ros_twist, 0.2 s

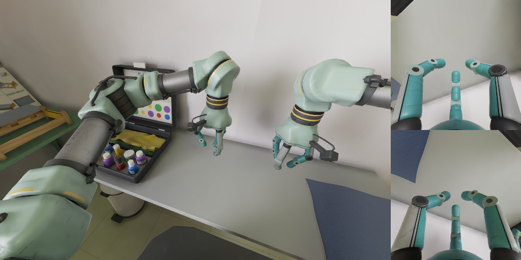R 483 -110 139, 0 0 -100, 0 100 0, 26, tips 0 -21 147, 18 11 147, -18 10 147. L 483 103 141, 0 0 -100, -1 100 0, 32, tips 0 30 147, 28 -16 147, -9 -5 147. Base. Head 20 36. Camera 109 29 480, 76 28 -59, 34 -94 0

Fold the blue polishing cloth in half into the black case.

right_twist: {linear: {x: -0.003, y: -0.001, z: 0.001}, angular: {x: 0.00, y: 0.00, z: 0.00}}
right_gripper: {position: 0.026}
right_thumb: {thumb_x: 0.000, thumb_y: 0.000, thumb_z: 0.000}
right_index: {index_x: 0.000, index_y: 0.000, index_z: 0.000}
right_middle: {middle_x: 0.000, middle_y: 0.000, middle_z: 0.000}
left_twist: {linear: {x: -0.003, y: -0.001, z: 0.001}, angular: {x: 0.00, y: 0.00, z: 0.00}}
left_gripper: {position: 0.032}
left_thumb: {thumb_x: 0.000, thumb_y: 0.000, thumb_z: 0.000}
left_index: {index_x: 0.000, index_y: 0.000, index_z: 0.000}
left_middle: {middle_x: 0.000, middle_y: 0.000, middle_z: 0.000}
cmd_vel: {linear: {x: -0.003, y: -0.313}, angular: {z: 0.00}}
head: {pan: 0.00, tilt: 0.00}
